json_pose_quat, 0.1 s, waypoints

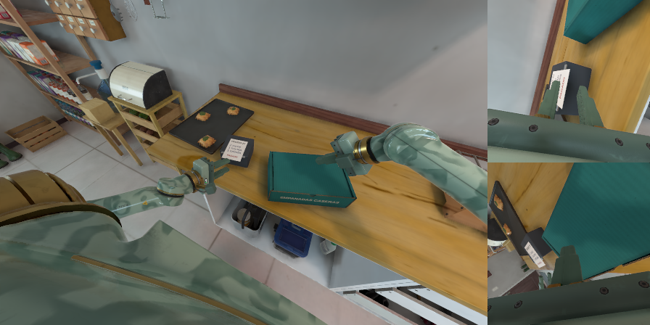R 528 -22 155, 19 60 -78, -24 -74 -63, 0. L 408 270 89, 92 -26 -29, -32 -6 -95, 28. Base. Head 28 50. Camera 108 37 552, 57 30 -77, 47 -88 0
{"right": {"position": [0.528, -0.022, 0.155], "rotation": [0.328, -0.932, 0.144, -0.050], "gripper": 0.000}, "left": {"position": [0.408, 0.270, 0.089], "rotation": [0.322, -0.529, 0.606, -0.499], "gripper": 0.028}, "base": [0.000, 0.000, 0.000], "head": [0.489, 0.872]}

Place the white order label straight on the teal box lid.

{"right": {"position": [0.585, -0.057, 0.143], "rotation": [0.325, -0.945, 0.043, -0.015]}, "left": {"position": [0.399, 0.277, 0.083], "rotation": [0.334, -0.530, 0.594, -0.505]}, "head": [0.484, 0.872]}
